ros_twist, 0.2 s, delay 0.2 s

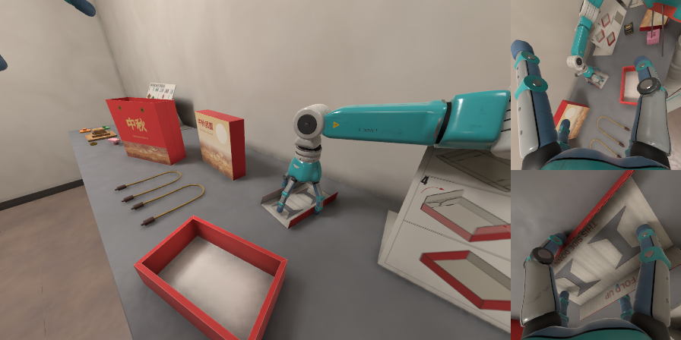R 522 -188 15, 0 1 -100, -89 -46 0, 103, tips 0 -60 125, 75 0 122, 0 56 126, -76 0 122. L 419 165 403, -2 -84 -55, -99 -4 10, 126, tips 0 73 123, 95 0 110, 0 -73 123, -96 0 109. Base. Head -8 29. Camera 166 -12 318, 86 -12 -49, -14 -99 0

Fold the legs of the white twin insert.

right_twist: {linear: {x: 0.002, y: 0.002, z: 0.010}, angular: {x: -0.08, y: 0.16, z: 0.00}}
right_gripper: {position: 0.084}
right_thumb: {thumb_x: 0.000, thumb_y: 0.012, thumb_z: -0.005}
right_index: {index_x: 0.000, index_y: 0.000, index_z: 0.000}
right_middle: {middle_x: 0.000, middle_y: -0.010, middle_z: -0.006}
right_ring: {ring_x: 0.000, ring_y: 0.000, ring_z: 0.000}
left_twist: {linear: {x: 0.000, y: 0.000, z: 0.000}, angular: {x: 0.00, y: 0.00, z: 0.00}}
left_gripper: {position: 0.126}
left_thumb: {thumb_x: 0.000, thumb_y: 0.000, thumb_z: 0.000}
left_index: {index_x: 0.000, index_y: 0.000, index_z: 0.000}
left_middle: {middle_x: 0.000, middle_y: 0.000, middle_z: 0.000}
left_ring: {ring_x: 0.000, ring_y: 0.000, ring_z: 0.000}
cmd_vel: {linear: {x: 0.000, y: 0.000}, angular: {z: 0.00}}
head: {pan: 0.00, tilt: 0.00}
